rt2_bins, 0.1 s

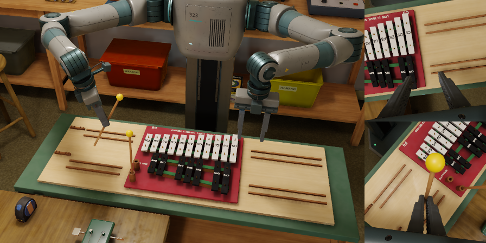R 630 -286 1016, -12 22 -97, 87 50 0, 6. L 643 214 1044, 0 -1 -100, 0 100 -1, 60. Base. Camera 1650 160 1909, -76 -13 -64, -18 98 1

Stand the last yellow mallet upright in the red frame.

0 133 143 129 145 134 111 255 126 142 128 128 128 128 135 128 128 128
